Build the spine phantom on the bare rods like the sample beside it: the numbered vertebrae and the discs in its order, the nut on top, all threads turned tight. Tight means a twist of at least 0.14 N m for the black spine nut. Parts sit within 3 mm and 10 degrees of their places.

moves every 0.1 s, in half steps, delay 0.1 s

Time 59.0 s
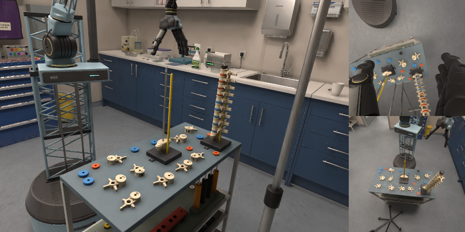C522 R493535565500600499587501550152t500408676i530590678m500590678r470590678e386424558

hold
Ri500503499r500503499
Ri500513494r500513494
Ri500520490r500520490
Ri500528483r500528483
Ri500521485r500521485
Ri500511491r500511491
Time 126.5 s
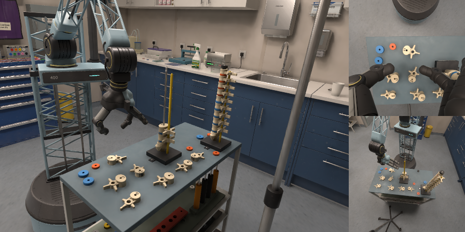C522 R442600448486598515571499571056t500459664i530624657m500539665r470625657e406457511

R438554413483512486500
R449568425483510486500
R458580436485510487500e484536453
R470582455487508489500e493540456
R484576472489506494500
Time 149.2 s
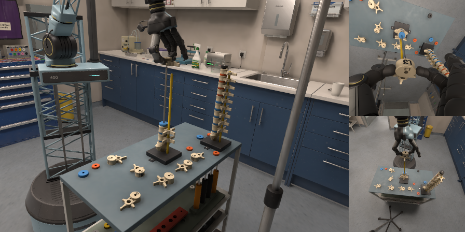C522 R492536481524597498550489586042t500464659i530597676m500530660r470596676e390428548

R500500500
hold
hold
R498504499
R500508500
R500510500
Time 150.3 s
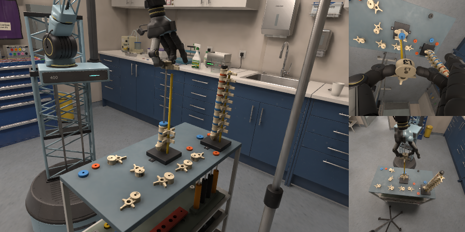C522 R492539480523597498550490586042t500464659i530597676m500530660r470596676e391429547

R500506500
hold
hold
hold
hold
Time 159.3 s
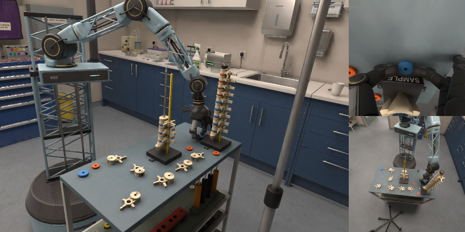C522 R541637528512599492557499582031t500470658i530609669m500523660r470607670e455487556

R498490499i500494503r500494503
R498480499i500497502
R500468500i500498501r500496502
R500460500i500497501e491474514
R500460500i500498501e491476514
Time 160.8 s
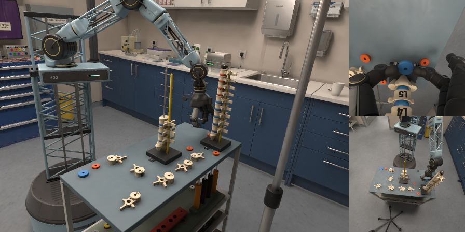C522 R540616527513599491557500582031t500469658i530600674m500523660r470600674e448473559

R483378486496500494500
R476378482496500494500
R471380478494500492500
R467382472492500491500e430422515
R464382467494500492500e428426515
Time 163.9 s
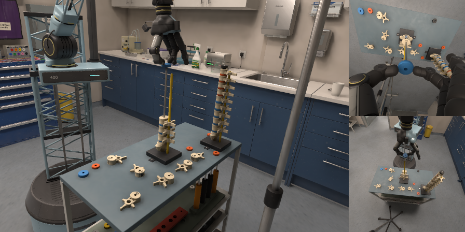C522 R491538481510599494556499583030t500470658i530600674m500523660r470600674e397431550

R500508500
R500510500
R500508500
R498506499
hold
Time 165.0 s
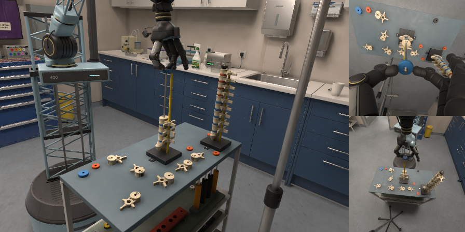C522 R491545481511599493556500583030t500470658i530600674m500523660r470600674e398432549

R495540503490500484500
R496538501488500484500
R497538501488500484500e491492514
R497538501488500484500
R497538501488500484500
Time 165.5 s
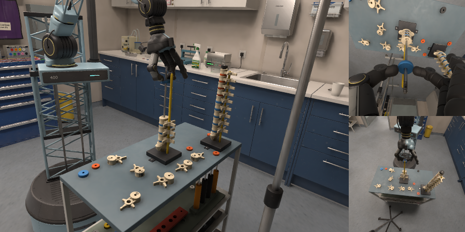C522 R491556481525595483556500583030t500470658i530600674m500523660r470600674e396430551

R497540501488500484500
R497542501490500484500
R497550501490500484500
R498568499
R498584499497500495500
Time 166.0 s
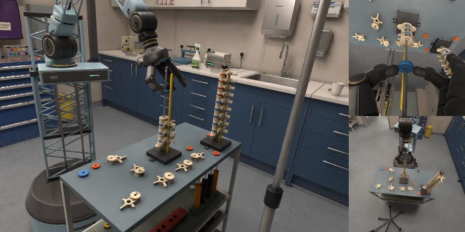C522 R491568481537590476556499583030t500470658i530600674m500523660r470600674e396431549

R500592500
R500584500
R499568502
R499554502
R498538499
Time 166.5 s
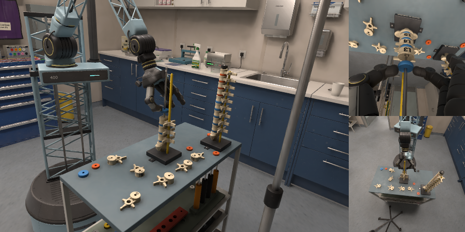C522 R491588481537590476556499583030t500470658i530600674m500523660r470600674e405438541

R498524499
hold
hold
hold
R500500500
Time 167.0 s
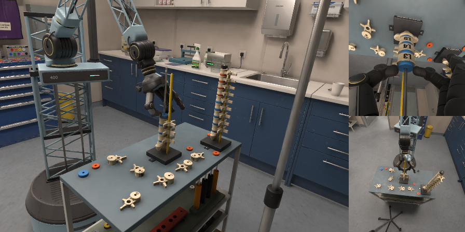C522 R491591481537590476556499583030t500470658i530600674m500523660r470600674e406440539

hold
Rt500502499m500497499
R500500500t500500501m500499500
Rt500499500m500501500
R500502500
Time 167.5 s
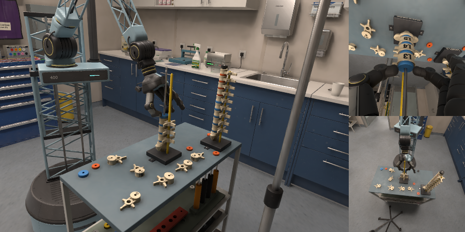C522 R491591481537590476556499583030t500469659i530600674m500523660r470600674e407440539

Rt500498500m500502500
R497500501t500496500i500512493m500507500r500512493
R492496504t500493501i500515491m500510500r500516490
R487492508t500491506i500515490m500511503r500516489
R476482517t500494504i500512492m500508503r500513490
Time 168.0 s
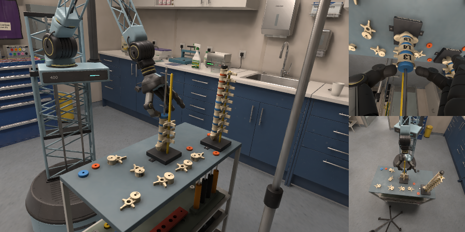C522 R490591482537590476556499583046t500463660i530613666m500532661r470614665e406439540

R460474527t500498501i500509493r500509493
R440464535501500503500t500500499i500507494r500506495
R419456541503500505500t500501499i500504496r500503497
R409446529504500508500i500503497
R404434505506500508500i500502499e413452535
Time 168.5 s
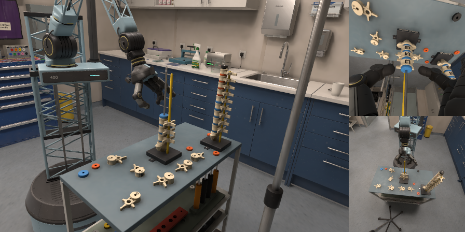C522 R474581490535591477556500583052t500461662i530624657m500537663r470624657e391429548

R410426473506502508500
R422420450508506509500r500501500
R437422434508518509500
R452426421508534509500
R471438413506548508500
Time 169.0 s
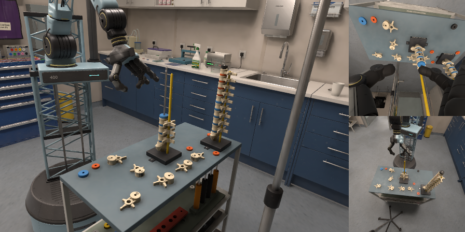C522 R455562478527594478566498575052t500461661i530625657m500537663r470625656e375421554

R491452405504558506500
R513476401503562503500
R533502404501562503500
R551528413499560502500
R561548427497558501500
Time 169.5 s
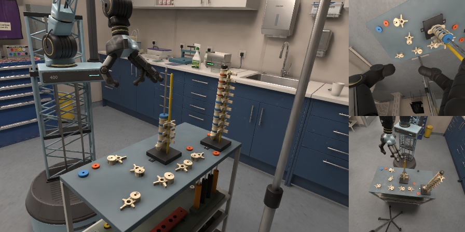C522 R458558455511595472595498532052t500461661i530625657m500537663r470625657e391428549

R565560441496558501500
R567568450494556500500e616576479
R568574459496554501500e600580465
R567580463501554498500e577582443
R561582467509552497500e564586430
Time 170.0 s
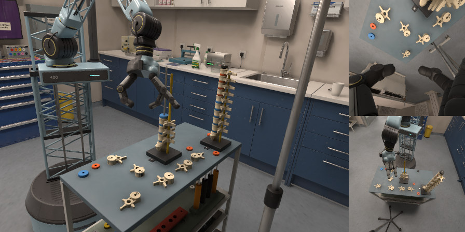C522 R475575442495595469598499483052t500461661i530625657m500537663r470625657e418447539

R558582470522550490500
R555582474530550485500
R552584475534550479500
R549588478533550475500
R546588481533550471500
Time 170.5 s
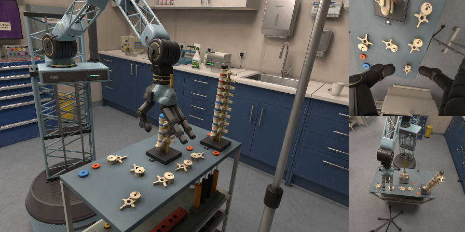C522 R489596436498600495580498441052t500461661i530625657m500537663r470625657e427471517

R541590484526548471500
R538594487519546475500
R536596493510542482500
R527586496503530490500
R518570497499518496500
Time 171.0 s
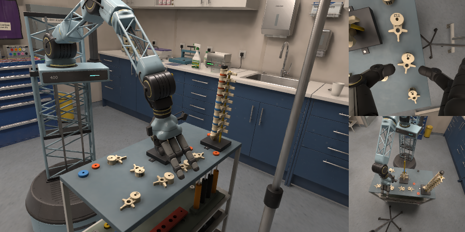C522 R499620433515599506552497415052t500461661i530625657m500537663r470625657e428489504

R509548499499508497500
R504530499
hold
R500502500
hold
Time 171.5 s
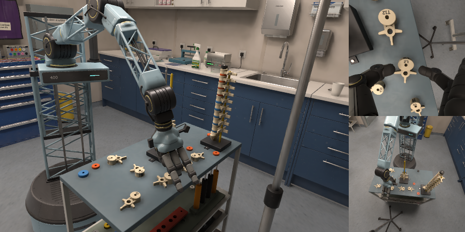C522 R500627433517598505549496413052t500461661i530625657m500537663r470625657e429493503

hold
R499514502
R499528502
R500542500
R501544498500498500500
R498536499
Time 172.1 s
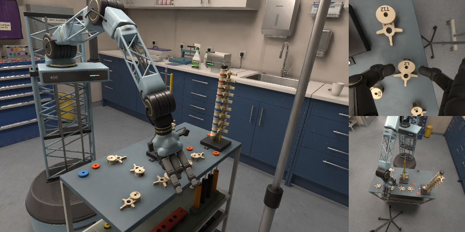C522 R500633433516599505549496413052t500461661i530625657m500537663r470625657e430498501

R497526501
hold
R500502500
hold
hold
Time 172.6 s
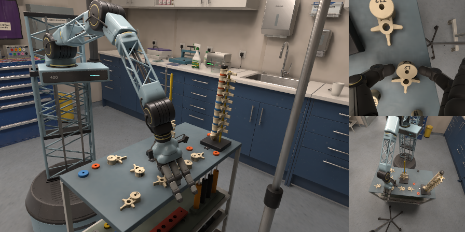C522 R500638433516599505550496414052t500461661i530625657m500537663r470625657e431500500

Rt500501497m500498497
Rt500505497m500495497
Rt500508497
Rt500503499m500496499
Rt500501499m500496499
Rt500497502
Rt500500502i500496503m500494498r500496503
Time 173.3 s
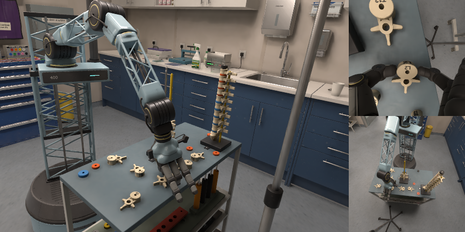C522 R500638433516599505550496414043t500465658i530625657m500532661r470625657e431500500

Rt500502501i500491507m500494497r500491507
Rm500495498
R500496500t500504497i500492506m500495499r500492506
R500490500i500492506m500495499r500492506
R500480500t500504497i500492505r500492505
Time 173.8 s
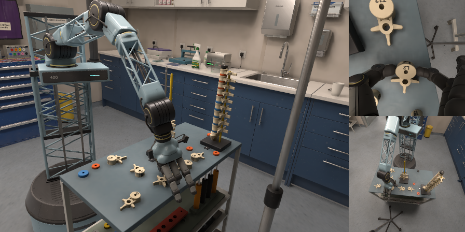C522 R500637433516599505550496414042t500465659i530615665m500530660r470615665e431500501

R500470500t500506498i500492505m500492498r500492505
R500460500i500492505r500492505
R497458501t500505498i500492505r500492505e500474513
R500468500i500492505r500492505
R500478500i500493503r500493503
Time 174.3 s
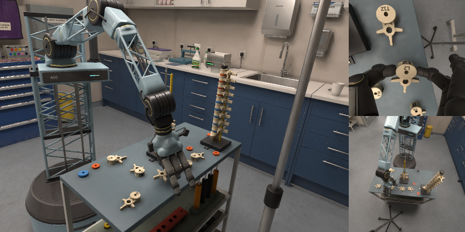C522 R500629433517598505550496413041t500466658i530602673m500530660r470602673e430494503

hold
hold
Ri500498501r500498501
hold
R500496500
R500486500
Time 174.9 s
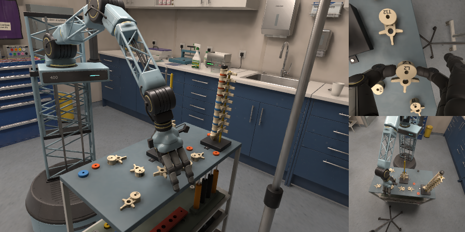C522 R500627433516599505550496413041t500466658i530595676m500530660r470595676e430493503

R500470500
R499440502501500498500
R498410506
R495390509501500496500
R495382515504500495500
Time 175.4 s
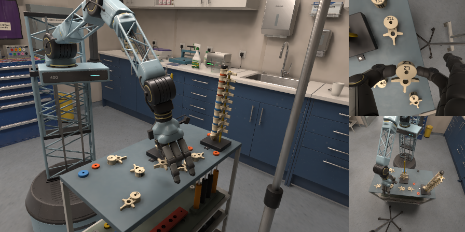C522 R500613434518598505550496413041t500466658i530595676m500530660r470595676e426482507

R494378517504500493500
R493378521505496491500
R492382525505482491500
R491386529504466493500e458446514
R493394529504452495500e464460507
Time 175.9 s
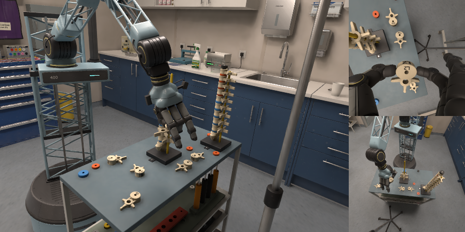C522 R498583439524597510556494417041t500466658i530595676m500530660r470595676e415463512

R494398532504442495500e470472501
R493404534503436497500
R493406535503436499500
R495406541500436500500
R494408544499436502500
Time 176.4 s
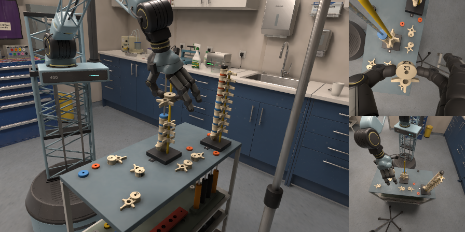C522 R497557448519596522589493456041t500466658i530595676m500530660r470595676e408457514

R493412548497434503500
R494416551495434503500
R495420555491434501500
R494424559490434499500
R492436565490432499500
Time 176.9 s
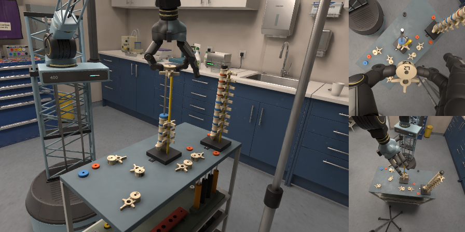C522 R495536461504597523599493512041t500466658i530595676m500530660r470595676e406449521

R491448568490432499500
R491476568490432497500
R488502563493436496500
R491530548495446496500
R495544530497460497500
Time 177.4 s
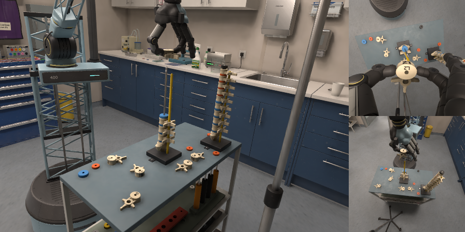C522 R492529478496599515575494566041t500466658i530595676m500530660r470595676e400440530

R496544513498478499500
R496530505500492500500
R498514499500498500500
hold
R500500500
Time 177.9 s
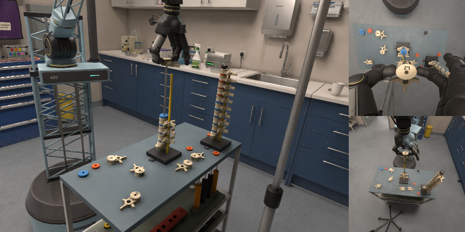C522 R491537480494599513564494576041t500466658i530595676m500530660r470595676e400441530

hold
hold
R500504500
R500508500
R500510500
R500510500
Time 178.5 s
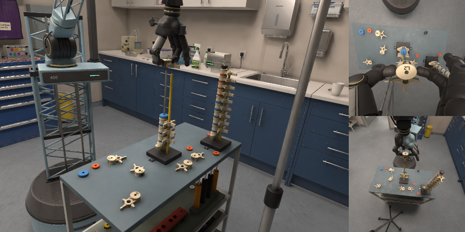C522 R492538481494599513564494576041t500466658i530595676m500530660r470595676e401441530

R498508499
R498508499
R500510500
R500510500
hold
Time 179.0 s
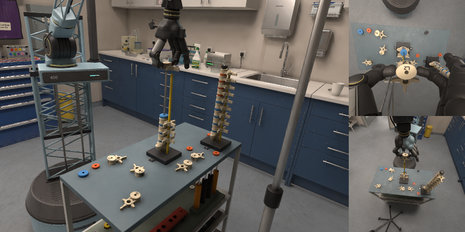C522 R491541481494599513565494576041t500466658i530595676m500530660r470595676e401441529

hold
hold
hold
R500512500
R500526500499500497500e505502504
R500540500494500492500e497494510
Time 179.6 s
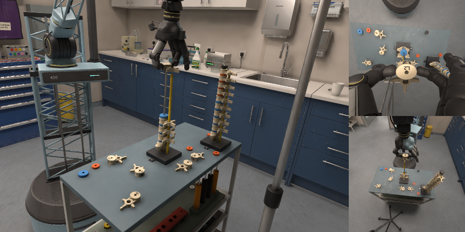C522 R491544480494599513565494576041t500466658i530595676m500530660r470595676e402442529

R499542502490500486500e484482516
R497538501485500481500
R498532499480500477500
R499528502478500476500
R499526502478500476500
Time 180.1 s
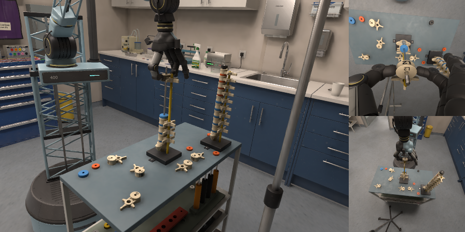C522 R492553480510599499563494577041t500466658i530595676m500530660r470595676e396436535

R500528500481500475500
R498530499481500475500
R497528501481500475500
R499528502480500477500
R500530500480500477500
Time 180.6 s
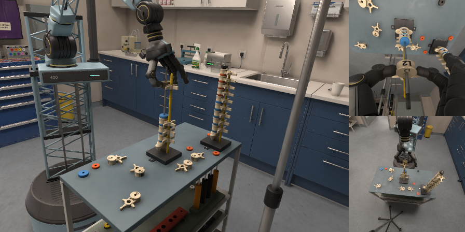C522 R492561480531593482562494578041t500466657i530595676m500530660r470595676e390431541

R500534500482500477500
R497554501488500486500
R498574499494500492500
R500584500
R500580500
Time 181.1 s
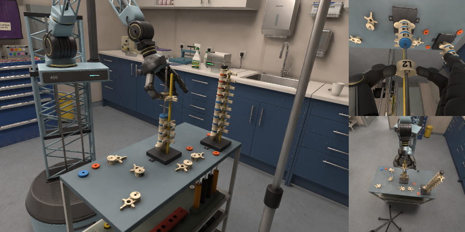C522 R492576480541587474561494579041t500466657i530595676m500530660r470595676e395433539

R499566502
R500554500
R498536499
R500522500
R499510502
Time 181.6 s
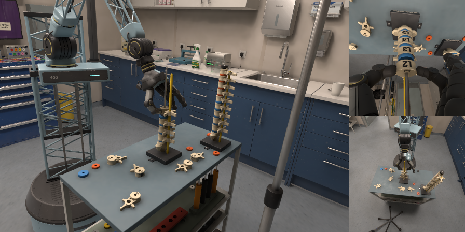C522 R493588480541587474561494579041t500466657i530595676m500530661r470595676e402439536

hold
hold
R498502499t500503500m500493498
R499502497t500501500m500498499
R499502497t500499500m500501500
hold
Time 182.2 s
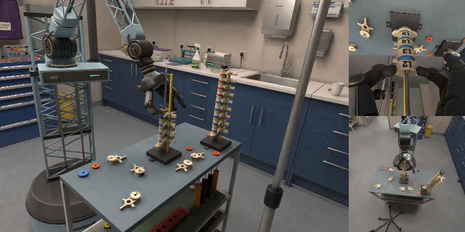C522 R492589479541587474561494579042t500465658i530595676m500530661r470595676e402439535

hold
R497498501t500499500m500501500
R492494506t500497501m500503500
R483488513t500496501m500504500
R470478522501500503500i500504498r500504498
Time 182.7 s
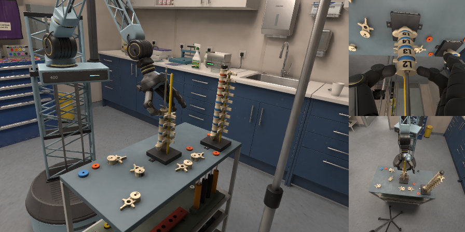C522 R491588480541587474561494579047t500463658i530595676m500533661r470595676e401438536

R454470525504502506500t500499500i500516491r500516491
R434468515509502511500t500501500i500520489r500520489
R418470501515500518500i500520488r500520488e434472491
R410478479520500523500i500515489r500515489e438484472
R414488466523500526500t500501500e453498457
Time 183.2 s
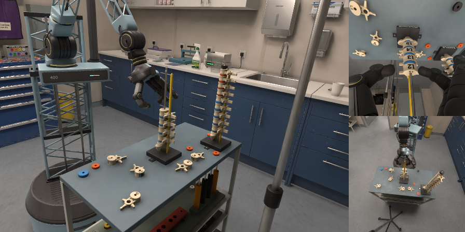C522 R476581484533592480563494578050t500462659i530617663m500536661r470617663e388431537

R416500448526500531500i500505496m500499500r500505496e471514447
R416508435528500532500i500505496r500505496e487526437
R415516424524500529500e492532434
R413522419515500518500e486528439
R413528419i500502498r500502498
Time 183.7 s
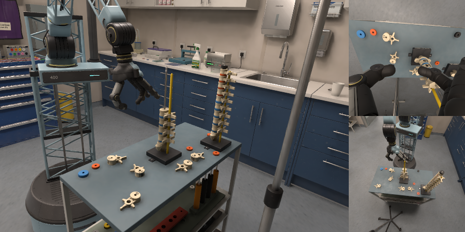C522 R453583470510600500564494577049t500463659i530623659m500535661r470623658e382436523

R412532421497500497500
R415542424489500488500
R420550430485500482500
R429556435486490485500
R439562442493470496500
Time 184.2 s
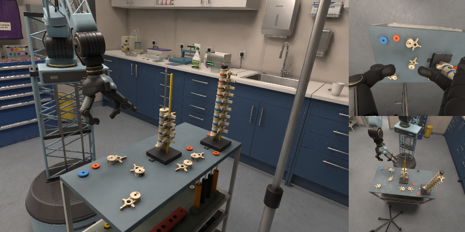C522 R432593451517598495563493578049t500463659i530623659m500535661r470623659e369440510

R448568447499452508500
R458574455501442517500
R467580464501442521500e526564439
R475582473500444525500
R483580480499452523500
